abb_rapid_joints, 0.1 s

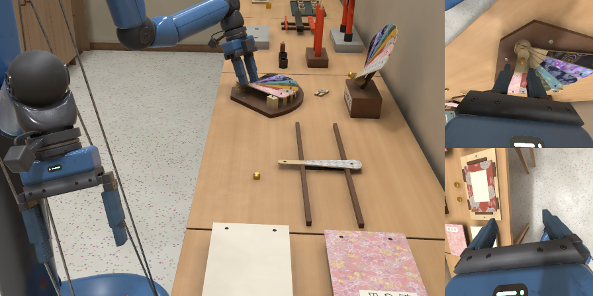R joints 43 -7 129 0 -98 -149, 355 -472 992, 31 -29 -91, -93 -30 -22, 94. L joints 56 8 93 23 -98 -82, 380 508 879, 34 -19 -92, 49 87 0, 36. Torso joints 756. Base. Camera 679 -992 1435, -22 86 -46, 97 25 0
T_ROB_R: MoveAbsJ [43.1,-6.7,129.2,0.0,-97.7,-148.8], vmax, fine, tool0;
T_ROB_R: g_MoveTo 94.0;
T_ROB_L: MoveAbsJ [56.4,7.5,92.6,23.4,-97.7,-81.9], vmax, fine, tool0;
T_ROB_L: g_MoveTo 35.8;
Set_torso [755.9];
Set_base [0.0,0.0,0.0];

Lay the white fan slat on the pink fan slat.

T_ROB_L: MoveAbsJ [55.8,7.3,96.0,23.5,-100.2,-79.9], vmax, fine, tool0;
Set_base [0.2,-0.2,0.0];
